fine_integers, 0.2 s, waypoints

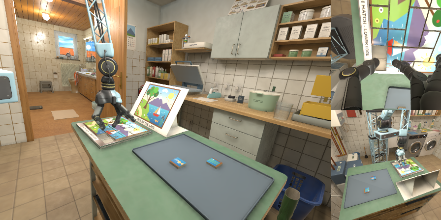R 507 -64 77, 0 0 -100, 97 -25 0, 33, tips 0 -29 176, 30 124 157, 0 27 178, -30 125 157. Base. Camera 30 -651 363, 84 48 -26, 51 -85 8
50689,-6360,7677,-24836,-19194,35,3316,0,-2938,17568,3034,12427,15689,0,2707,17773,-3034,12471,15692,0,0,0

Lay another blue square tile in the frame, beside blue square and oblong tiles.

50946,-12649,8465,-24992,-19008,-1,3356,0,-2964,17566,3034,12435,15680,0,2757,17777,-3034,12476,15744,19,-2,2
